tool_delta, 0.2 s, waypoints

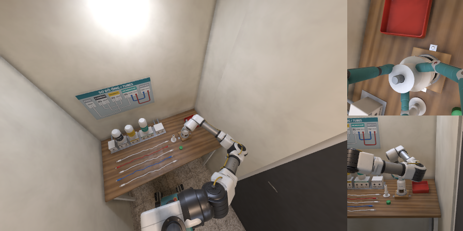R 123 1025 637, -4 87 48, 7 49 -87, 40, tips 0 -26 198, 24 13 199, -23 13 199. Base. Camera 1211, 0 79 61, 100 0 0

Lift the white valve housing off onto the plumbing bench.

R500488480495500500485t500518495i476486491m525486491
